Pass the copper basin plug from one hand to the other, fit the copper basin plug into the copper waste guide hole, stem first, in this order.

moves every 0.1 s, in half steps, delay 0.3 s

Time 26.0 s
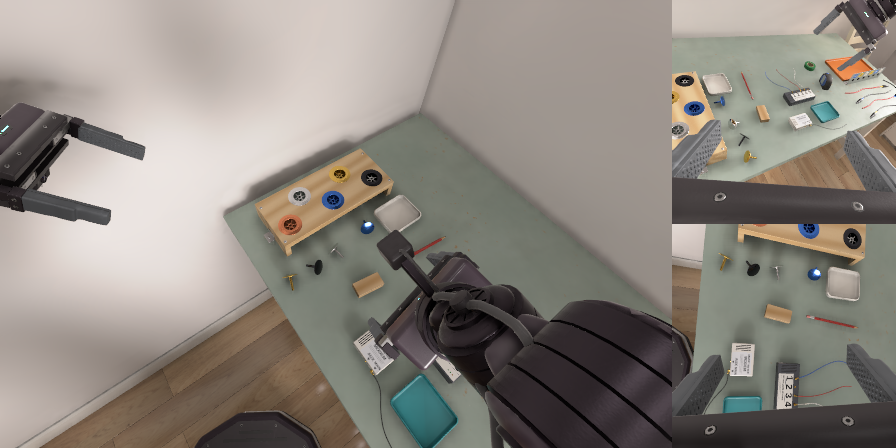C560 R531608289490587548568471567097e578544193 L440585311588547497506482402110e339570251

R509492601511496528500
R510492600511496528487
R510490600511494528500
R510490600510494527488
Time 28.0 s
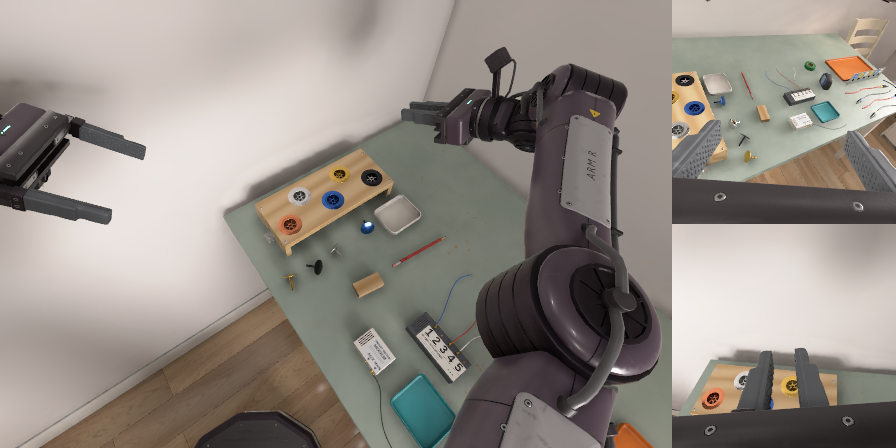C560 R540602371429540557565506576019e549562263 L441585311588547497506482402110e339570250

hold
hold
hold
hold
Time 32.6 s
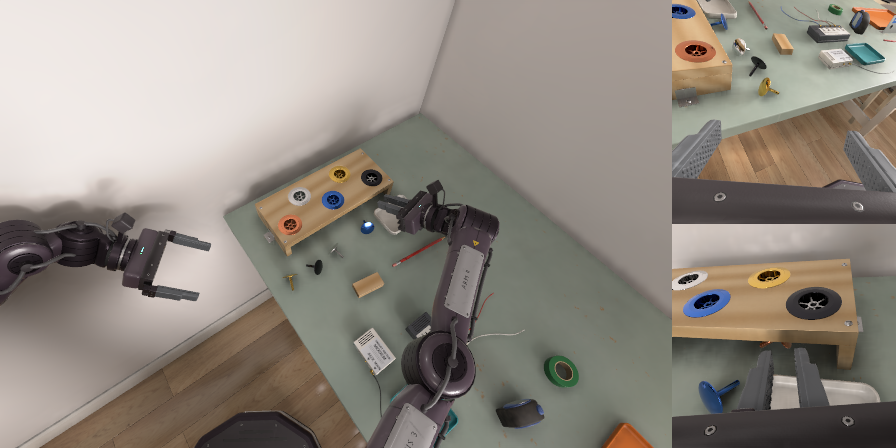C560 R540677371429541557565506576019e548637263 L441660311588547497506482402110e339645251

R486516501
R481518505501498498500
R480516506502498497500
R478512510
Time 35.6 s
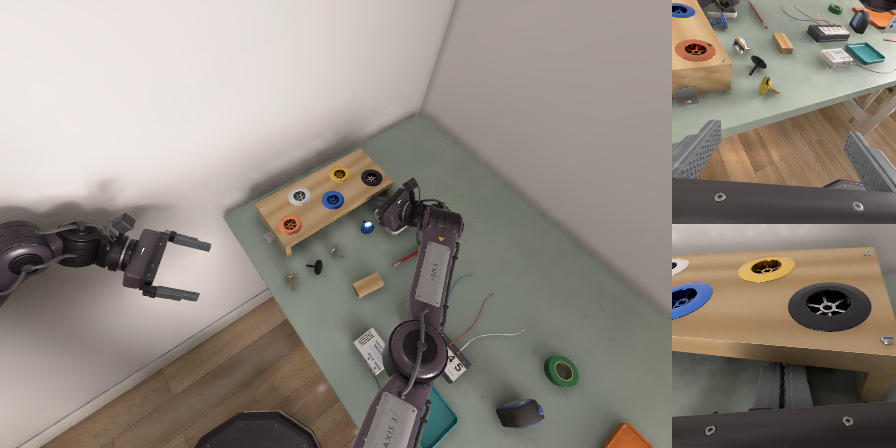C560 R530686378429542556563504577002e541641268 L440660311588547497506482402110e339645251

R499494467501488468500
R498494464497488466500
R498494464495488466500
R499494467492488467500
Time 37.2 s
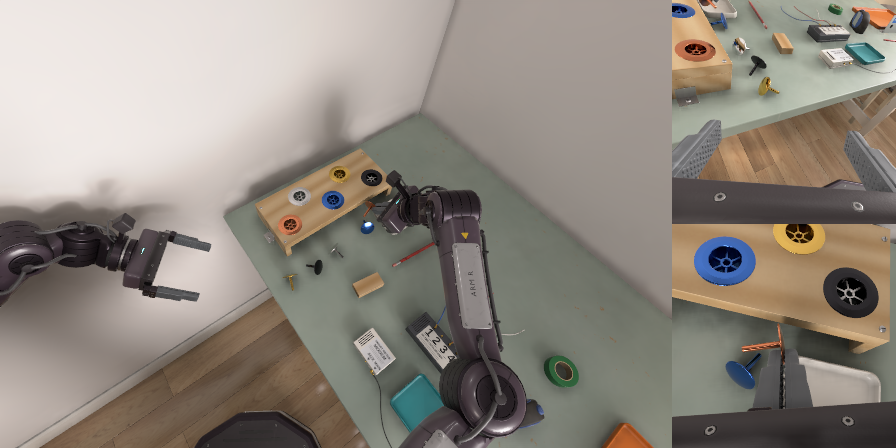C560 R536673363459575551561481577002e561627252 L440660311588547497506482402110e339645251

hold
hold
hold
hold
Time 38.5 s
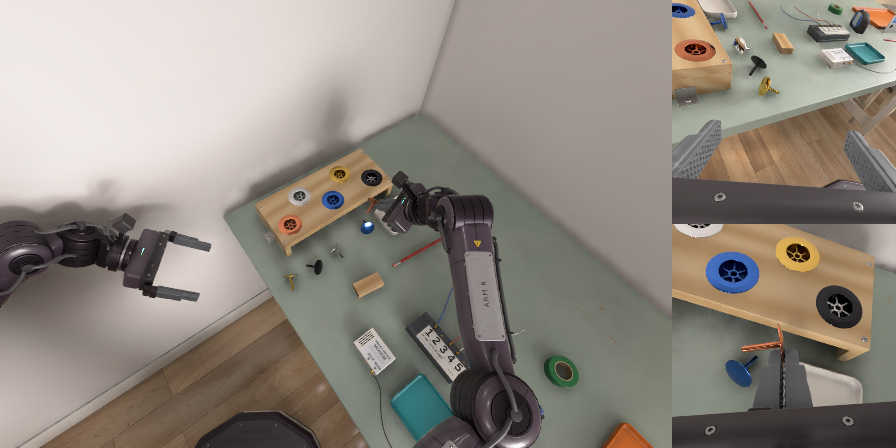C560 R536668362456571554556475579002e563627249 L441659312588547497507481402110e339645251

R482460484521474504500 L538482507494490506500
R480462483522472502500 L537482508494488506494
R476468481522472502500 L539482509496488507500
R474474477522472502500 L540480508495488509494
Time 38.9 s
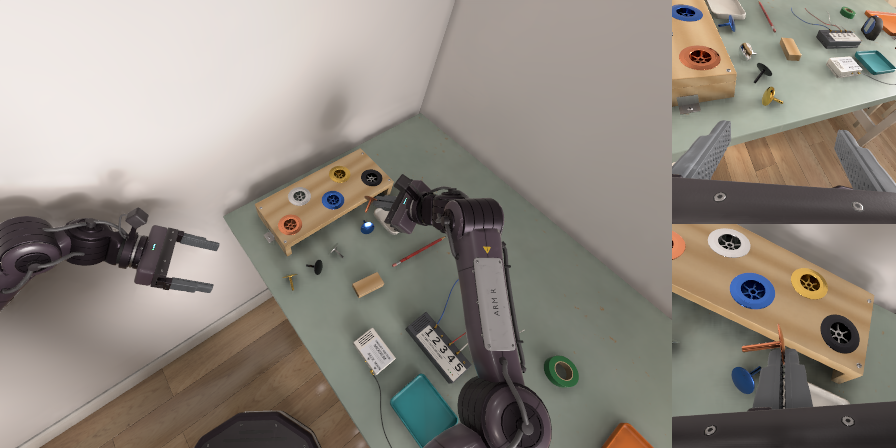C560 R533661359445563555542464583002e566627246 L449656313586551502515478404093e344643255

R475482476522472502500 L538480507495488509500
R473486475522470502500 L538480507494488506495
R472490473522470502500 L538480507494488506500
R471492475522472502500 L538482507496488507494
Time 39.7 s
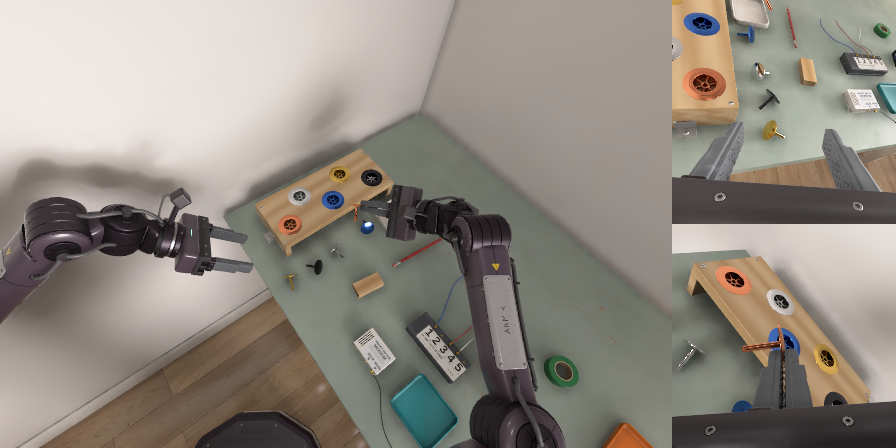C560 R523654350422544544507436577002e569630240 L467649318579561511534473410070e359635266

R474492470522472502500e498484499 L538480507494488506500
R475494471522472502500e497482501 L537482508496488507496
R475494471522472502500e495486504 L538482507496488507500
R473492472522472502500e493486508 L538480507496488507500e552460506
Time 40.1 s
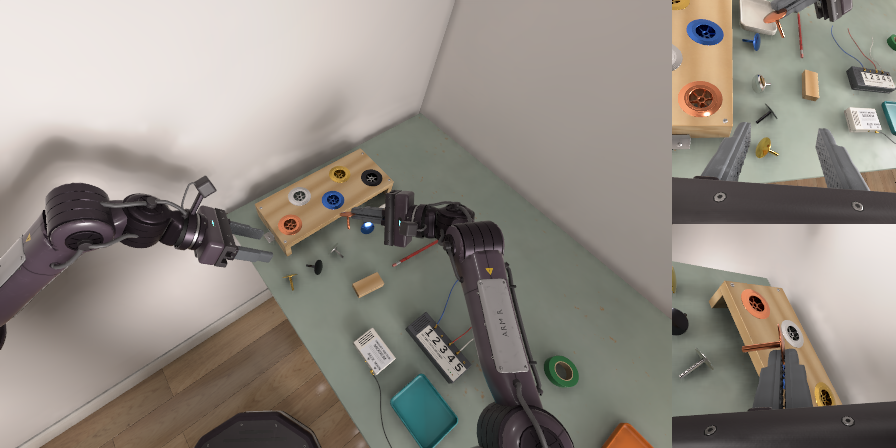C560 R517653344413536532492424565002e570626239 L476645320574566515543471415058e369628270

R473494472522472502500e491488511 L538482507495488509500e553450502
R474494470522470502500 L540482508494488506500e558454500
R475494468522470502500 L540488508495490504500
R475494471522472502500 L540494508497492505500
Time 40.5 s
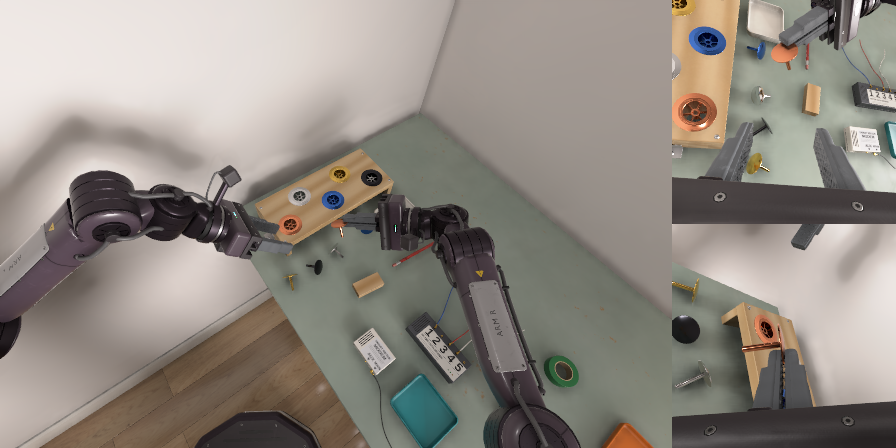C560 R512652338407531519481414548002e570623238 L485641323568571519553470420054e380619271

R478494475521476501500 L535500505498494503500
R483496478516480500500 L527506502
R487496483511486502500 L515508502
R490496489506490501500 L509508501
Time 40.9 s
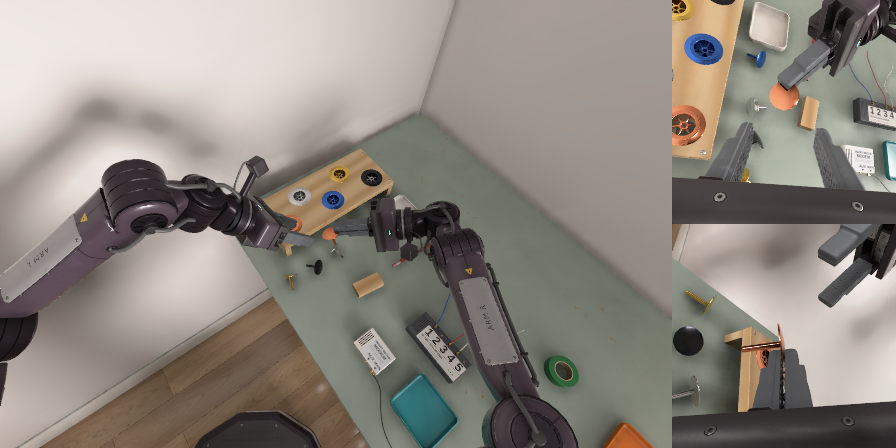C560 R507651333404528503474408528002e568621241 L494640325564574520559469425054e391614271

R494498494 L505504499
hold
R498498496
hold
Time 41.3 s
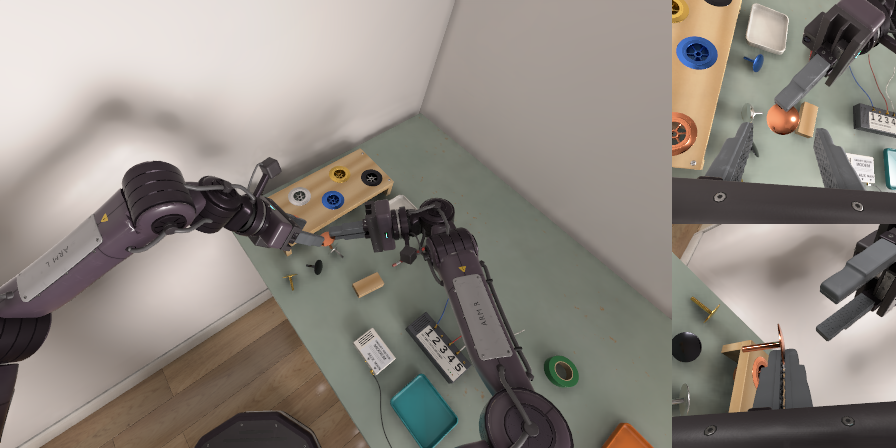C560 R505651330404527497473406520002e567621242 L497642326565574521559469425054e394614271

R498496496503500499500
hold
R499498497500500500500 L496498495
L494496494
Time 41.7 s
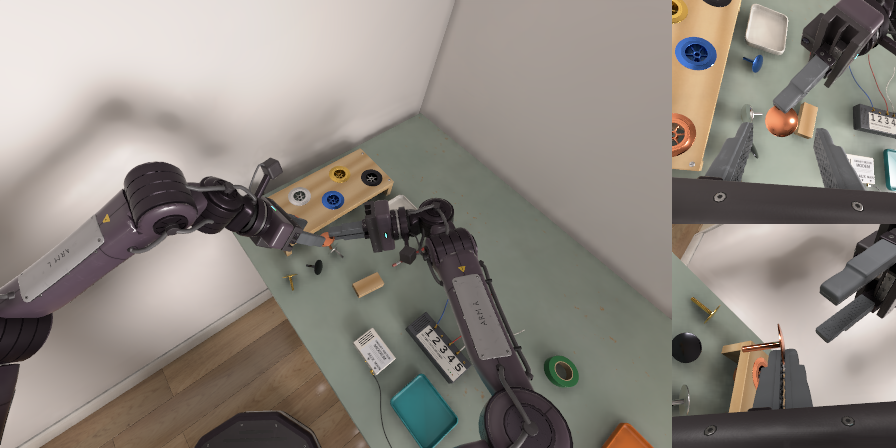C560 R505651330404527497473406520002e567621242 L497642326565574521559469425054e394614271

hold
hold
hold
L506508501
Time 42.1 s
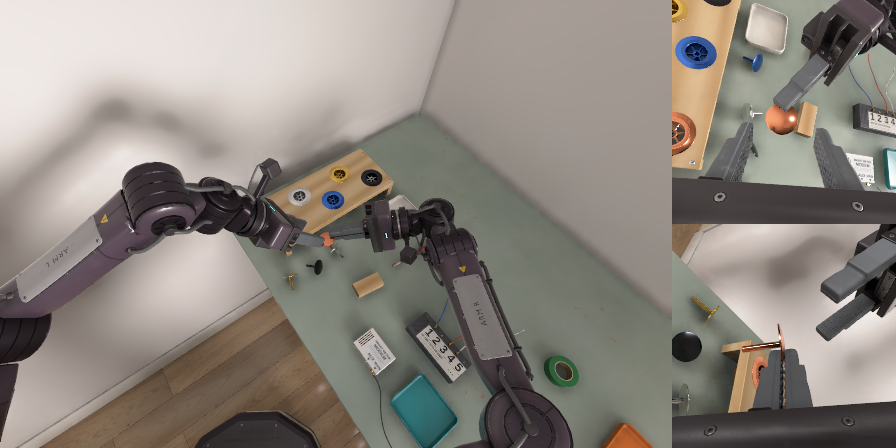C560 R505651330404527497473406520002e567621242 L496641325565573521559469425054e393614271

L515518507498502499500
L521528508
L525530508498502499500
L523526505
L518522501
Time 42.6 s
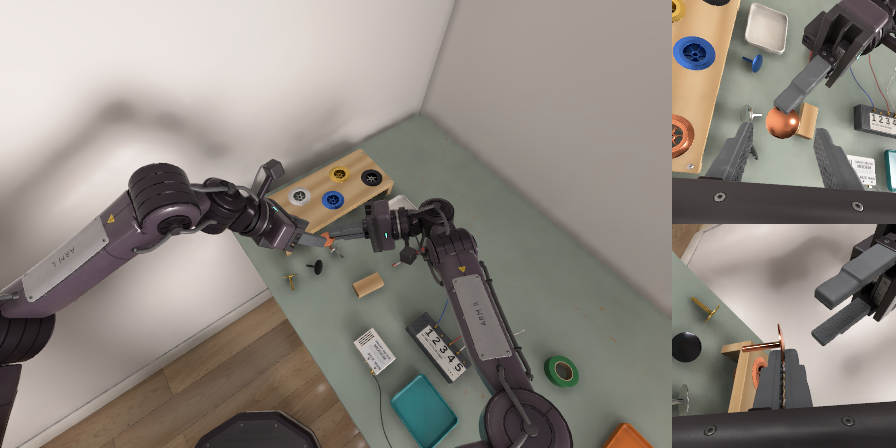C560 R505651330404527497473406520002e567621242 L499644326565573519558469425054e397616271

L512516500500500500500
L507508500
L503502499
L499500497
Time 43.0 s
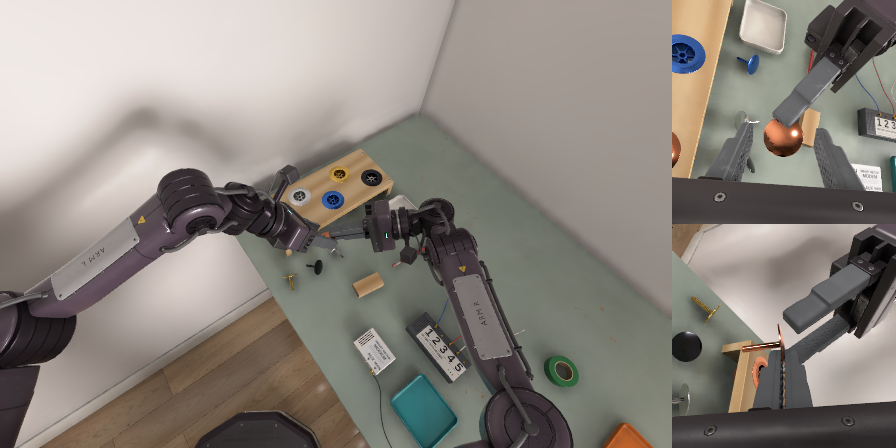C560 R505651330404527497473406520002e567621242 L504650328565574518557468425054e401617272

hold
L497498498500500500460
L498498496500500500460
L498498496500500500460
hold
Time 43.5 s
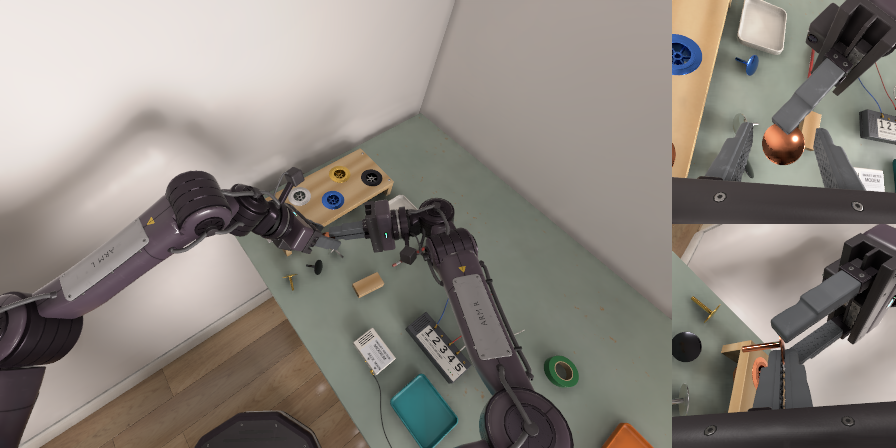C560 R505651330404527497473406520002e567621242 L505651329565574518557468425054e402618271

L498498496500500500460
L498500496500500500462
hold
hold
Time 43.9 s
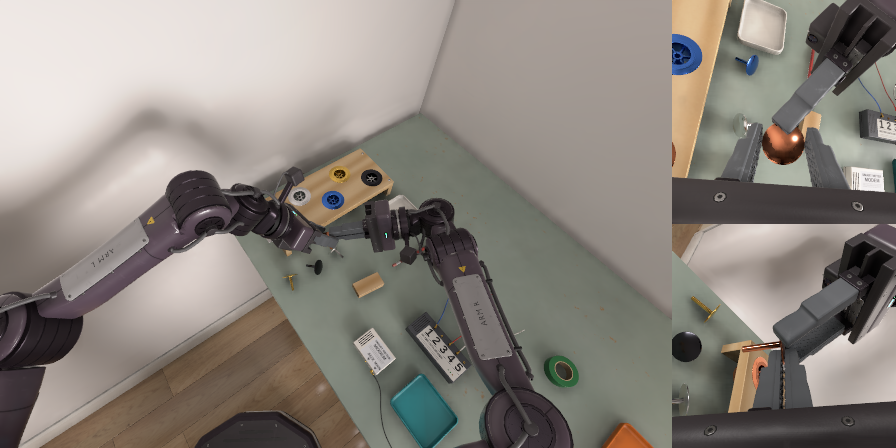C560 R505651330404527497473406520002e567621242 L505651328565574518558468425037e402617271

hold
hold
hold
R498496496500500500512
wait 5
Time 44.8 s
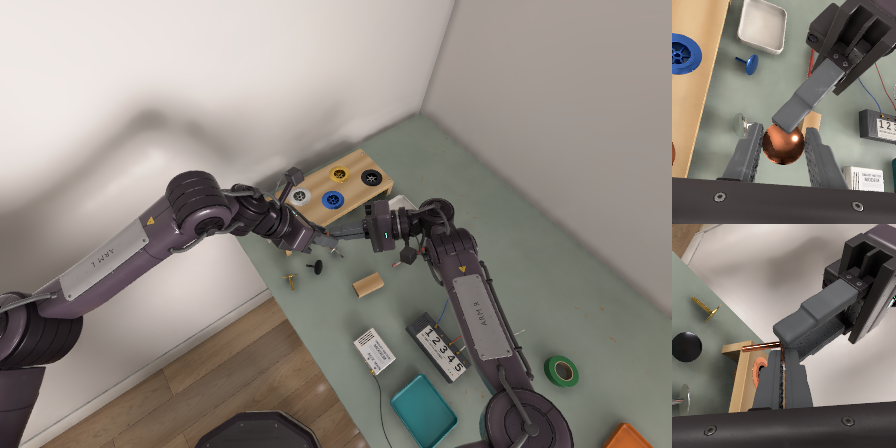C560 R505651330404527497473406520014e567621242 L505651328565574518558468425036e402618271

R505496499
R520492498
R536488498498502499500
R549484499497508498500
R548484501492514498500 L491498504503498502500
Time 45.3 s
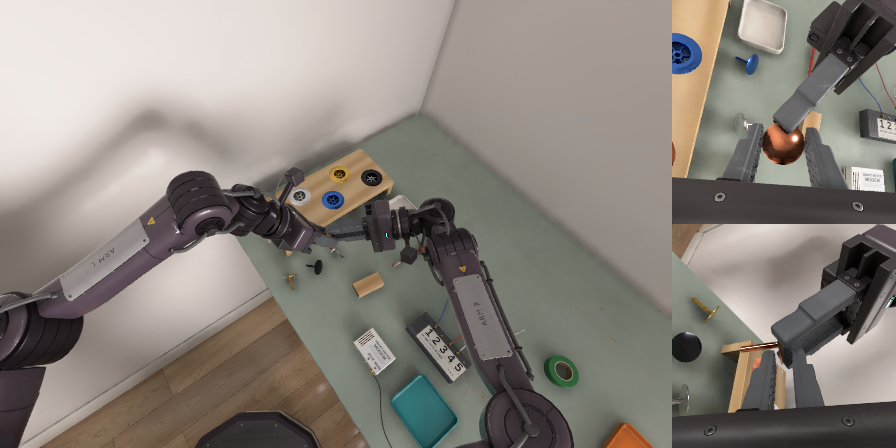C560 R507650330404527497473406520014e567621242 L505651328565574518557468425036e402618271

R535488500488520497500 L479498515505496508500
R524490503483524497507 L464500529505492515500
R520492502481524496500e505484480 L453502539507490519500
R520494502484524495513e505478484 L446504547510488522500
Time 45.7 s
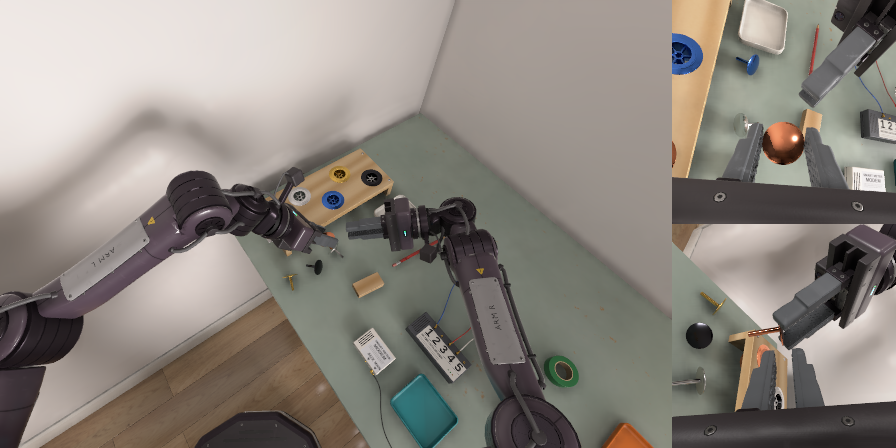C560 R517648331404528503473407527014e569620238 L504651329564575520559470425036e402616271

R516494500488520497500 L441504551511486525500
R513494498489514498519 L438508552511486525500
R508496498492510498500 L439514550509486524500
R503496499497508498500 L451524538507488519500
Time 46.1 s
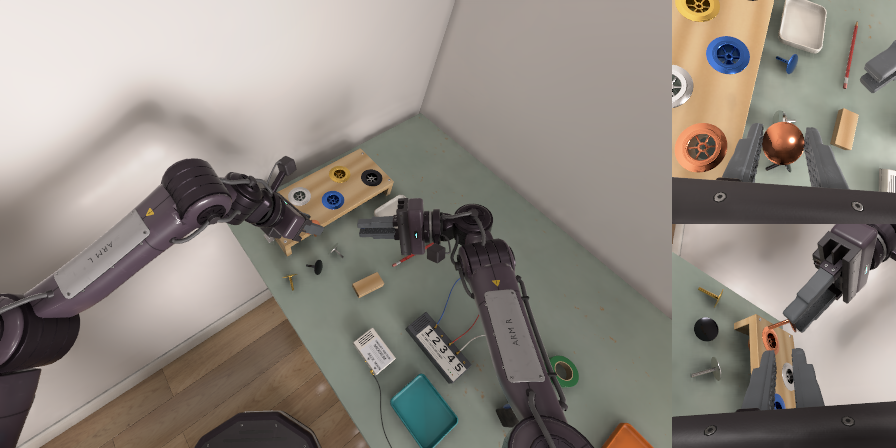C560 R522647332407532517477412542018e571615232 L494652339550582528568484429036e407611269

R499498497 L471538520507494511500
R498498496500500500500 L484542507e495512509
L494532499
L499516495500500500500
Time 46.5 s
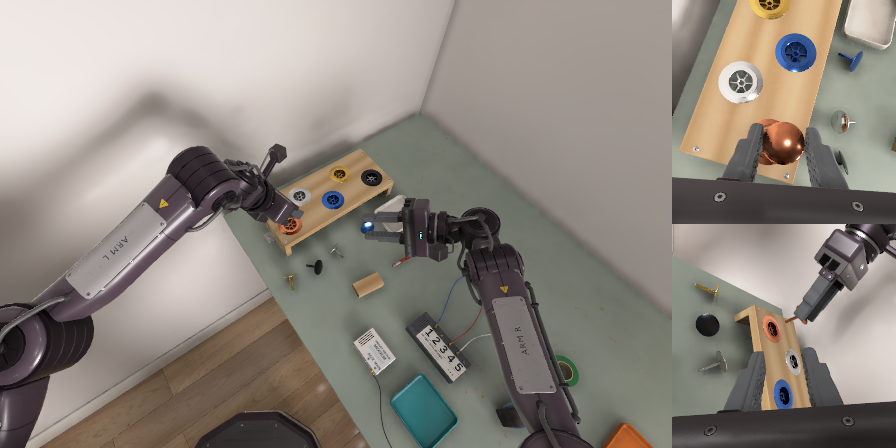C560 R524646333409534522480415548033e571614230 L483657349533586537576499435036e412611267

L499506495
hold
hold
hold
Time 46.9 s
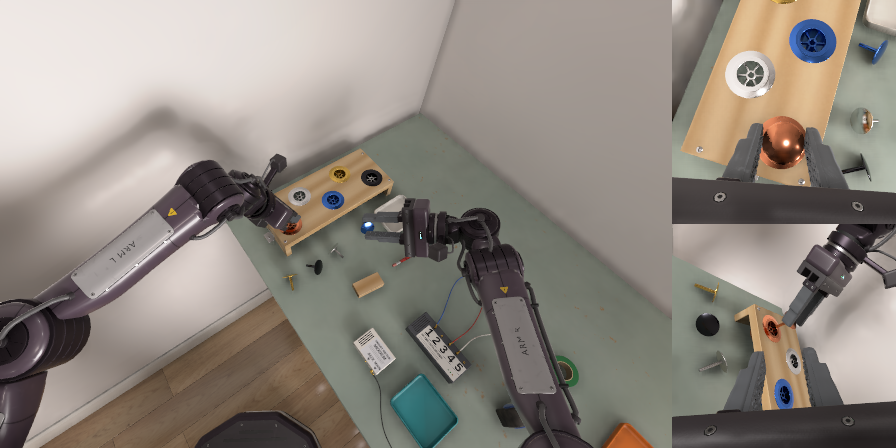C560 R524646333409534522480415548033e571614230 L482663350532587538576501435036e410612268

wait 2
L496502495
L495506497
L495508497
L495508497
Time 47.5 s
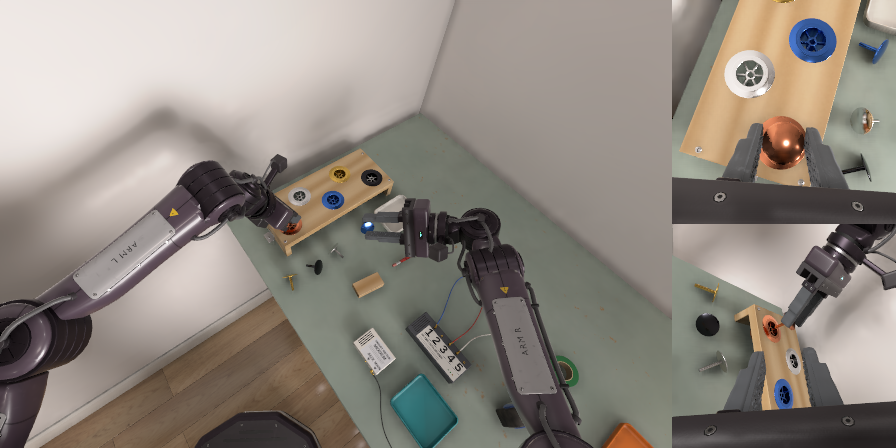C560 R524646333409534522480415548033e571614230 L482663350532587538576501435036e410612268

L498506496
L498506496
L498508496
L498508496
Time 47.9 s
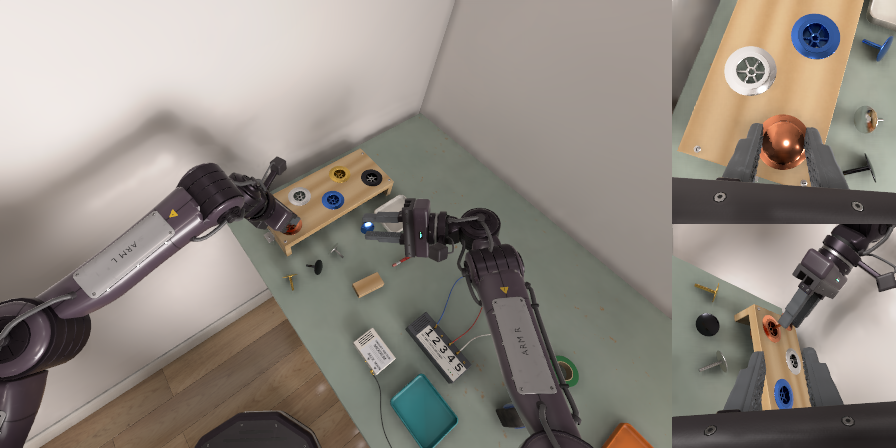C560 R524646333409534522480415548033e571614231 L482665350532587538576500435036e409613269

L498508496
L496508495
L496508495
L498508496
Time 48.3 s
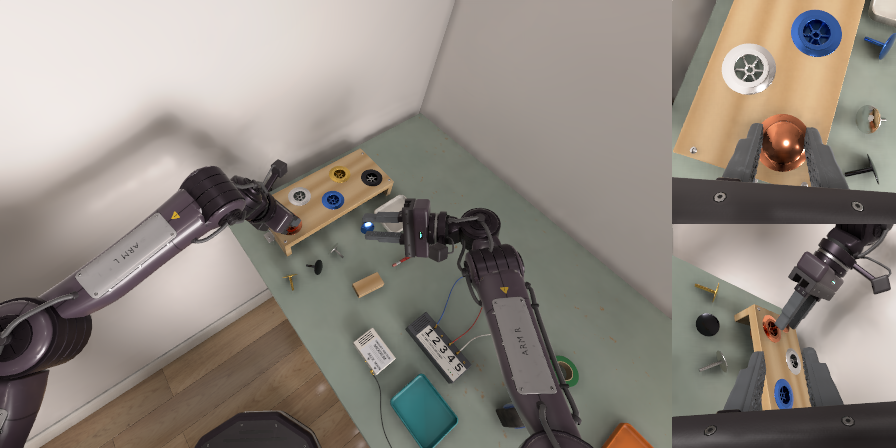C560 R524646333409534522480415548033e571614231 L482667350532587538576501435036e408614269

L498508496
L498508496
L497508498
L497506498
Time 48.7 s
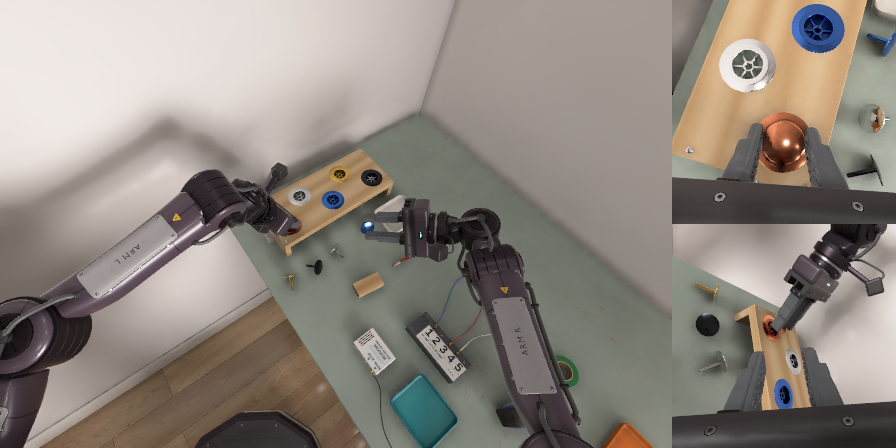C560 R524646333409534522480415548033e571614230 L482669350532587538576500435036e408615270

L498506496
L496508495
hold
hold
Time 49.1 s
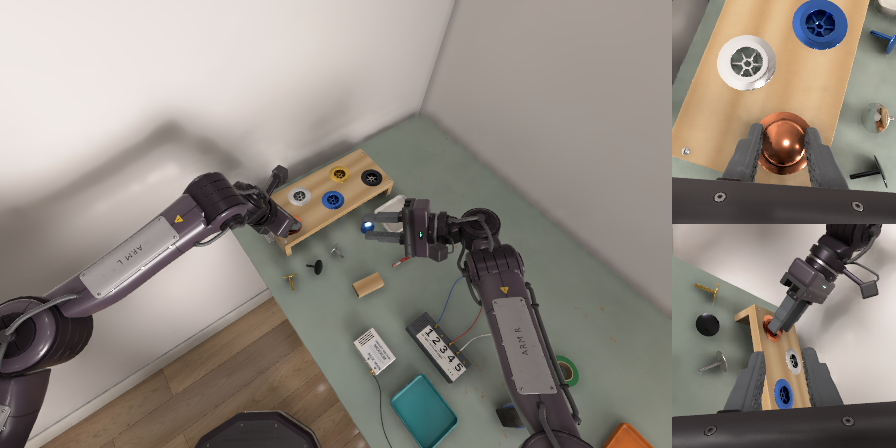C560 R524646333409534522480415548033e571614230 L482671350532587538576501435036e407616270

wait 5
L496500495500500500512
hold
hold
hold
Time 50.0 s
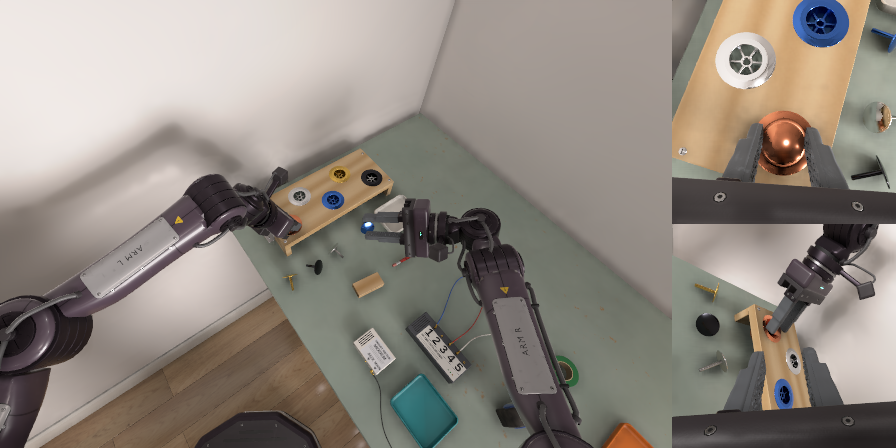C560 R524646333409534522480415548033e571614230 L482672350532587538576500435036e406616270

hold
hold
L498490496
L498474496
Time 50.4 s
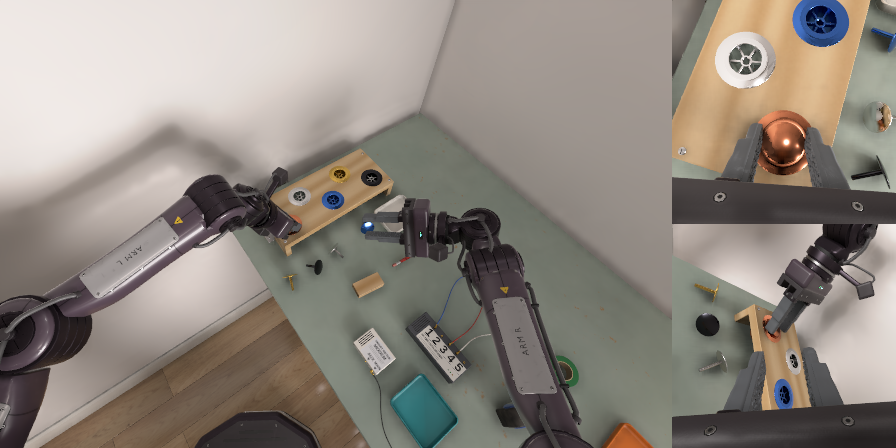C560 R524646333409534522480415548033e571614231 L481672350532587538576500435048e406616270

L495456492500500500504
L489440487
L485434482500500500504
L482434480
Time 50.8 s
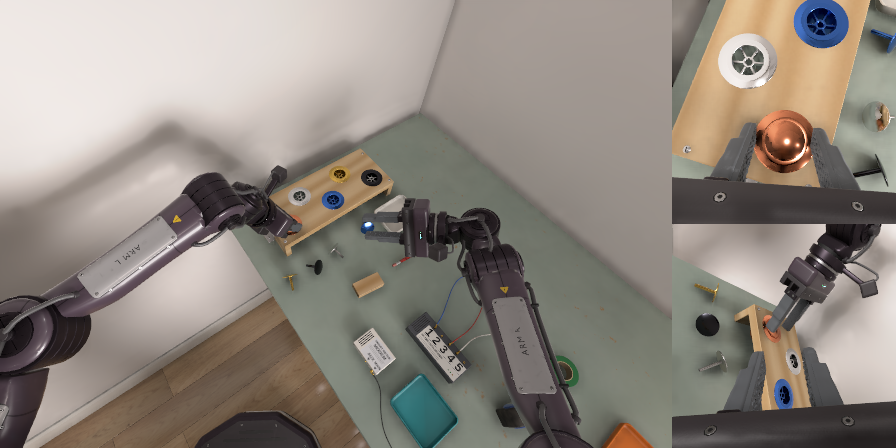C560 R524646333409534522480415548033e571614230 L481669350532587538576500435052e407614270

L484444481498500499504
L486456485
L491472488500500500500
hold
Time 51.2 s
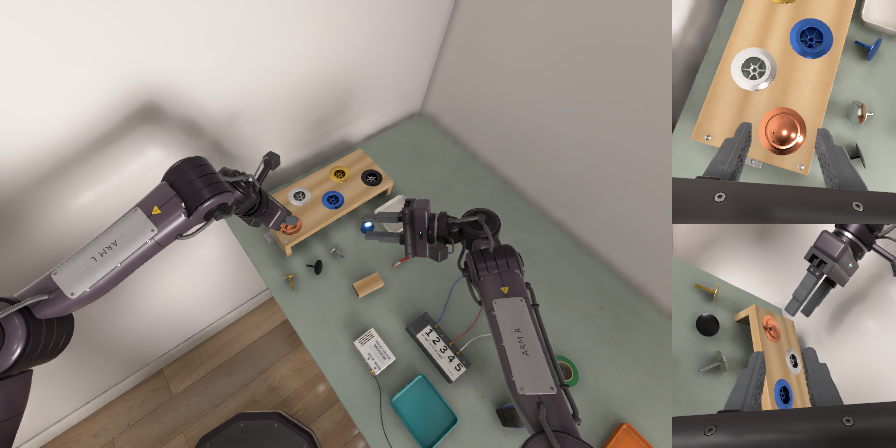C560 R524646333409534522480415548033e571614230 L479655347532587538576500435060e404607268

hold
hold
hold
hold
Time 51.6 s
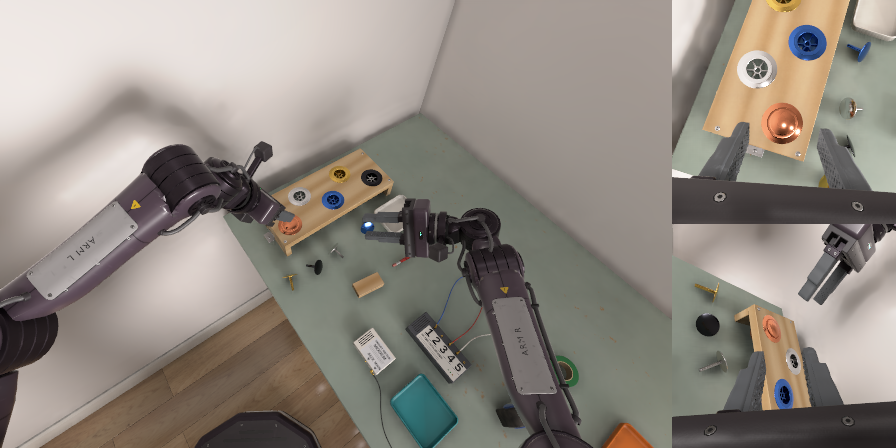C560 R524646333409534522480415548033e571614231 L477650345532587538576500435060e404605267

hold
hold
hold
hold
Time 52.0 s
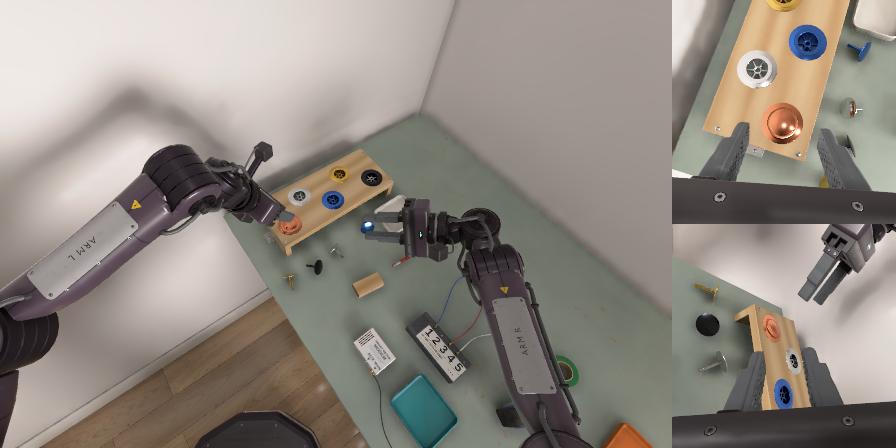C560 R524646333409534522480415548033e571614231 L477650345532587538576500435060e404605267

hold
hold
hold
hold
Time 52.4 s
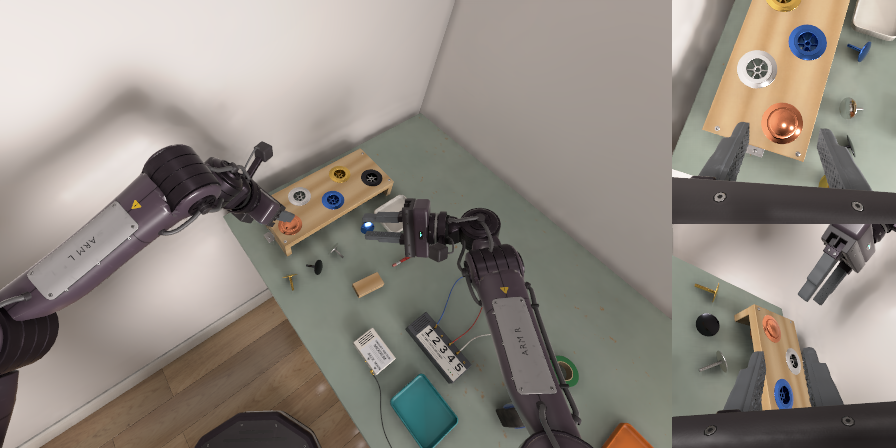C560 R524646333409534522480415548033e571614231 L477650345532587538576500435060e404605267

done
